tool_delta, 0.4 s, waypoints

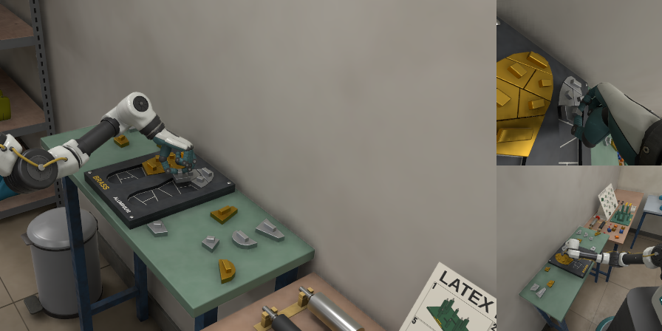R -134 780 1270, 14 94 -31, 97 -6 24, 3, tips 18 33 107, 18 57 108, 6 45 63, -10 43 56, -22 42 51. Base. Camera 829, 3 50 86, 100 -7 0

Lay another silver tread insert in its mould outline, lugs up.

R502500507500500500497t500505497i501493496m500500500r500500500l501500500 B500500500
